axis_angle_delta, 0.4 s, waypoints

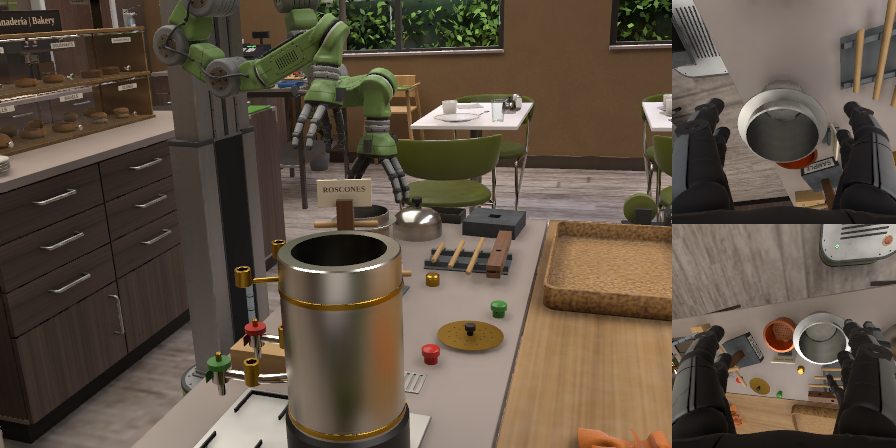R 401 -262 1039, -3 -25 -97, 2 97 -25, 126, tips 18 -74 147, 18 74 147, -18 74 147, -18 -74 147. L 489 -154 905, -1 -10 -99, 99 -12 0, 126, tips 18 74 147, 18 -74 147, -18 -74 147, -18 74 147. Base. Camera 1192 -1611 1331, -47 83 -29, 88 48 -5

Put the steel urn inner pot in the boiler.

right position: 6.7 -6.9 1.0; rotation: -0.89 -0.22 -0.40 2.7; index: 0.0 0.0 0.0; middle: 0.0 0.0 0.0
left position: -0.2 -1.2 0.8; rotation: 0.02 0.03 1.00 3.6; middle: 0.0 0.0 0.0
